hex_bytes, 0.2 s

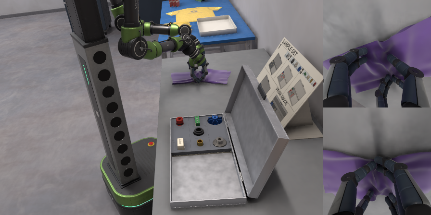R 115 761 1474, 0 100 1, -100 0 10, 0, tips 0 -11 145, 12 2 146, -12 3 146. L 124 748 1574, 0 100 0, 81 0 -58, 44, tips 0 31 145, 12 -30 146, -12 -30 147. Base. Camera 778, -6 53 85, 99 12 0

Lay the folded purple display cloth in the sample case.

800800800800800800FFF800800800800800800800800800806806845800800800A5E800800800800800800800800800800800800
